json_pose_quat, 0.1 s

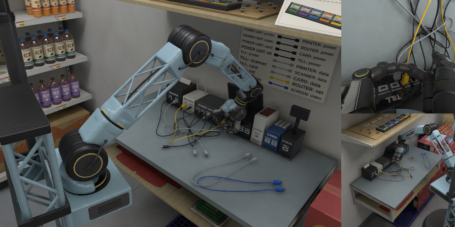R 785 125 53, -19 34 -92, -26 89 38, 0, tips 0 -12 158, 30 95 176, 0 7 161, -30 94 176. Base. Camera -126 -818 851, 47 73 -49, 85 -53 2
{"arm": {"position": [0.785, 0.125, 0.053], "rotation": [0.069, 0.148, -0.969, -0.186], "gripper": 0.000, "thumb": [0.000, -0.012, 0.158], "index": [0.030, 0.095, 0.176], "middle": [0.000, 0.007, 0.161], "ring": [-0.030, 0.094, 0.176]}, "base": [0.000, 0.000, 0.000]}

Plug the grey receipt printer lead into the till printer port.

{"arm": {"position": [0.787, 0.124, 0.053], "rotation": [0.067, 0.147, -0.969, -0.186], "thumb": [0.000, 0.005, 0.147], "index": [0.030, 0.094, 0.176], "middle": [0.000, -0.020, 0.141], "ring": [-0.030, 0.094, 0.177]}}
